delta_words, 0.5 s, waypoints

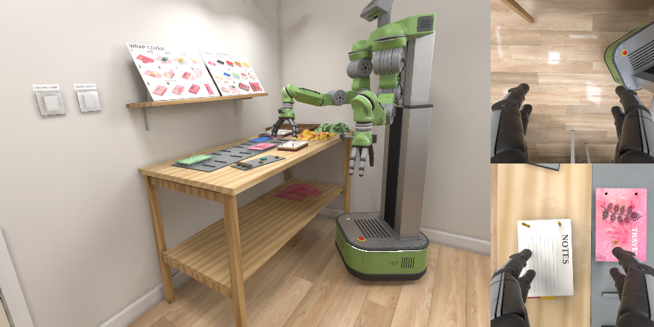R 212 247 1543, -19 95 -24, -80 -1 60, 123, tips 18 -70 147, 18 69 147, -18 70 147, -18 -70 147. L 444 318 1018, 0 100 0, 63 0 78, 126, tips 18 74 147, 18 -74 147, -18 -74 147, -18 74 147. Base. Camera 324, -2 25 97, 100 7 0

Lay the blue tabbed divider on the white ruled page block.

R left 90 away 173 tipnear 21 cw 1 tipleft 15 close 1t500500500i500500500m500500500r500500500 L right 0 tipaway 0 B500500500
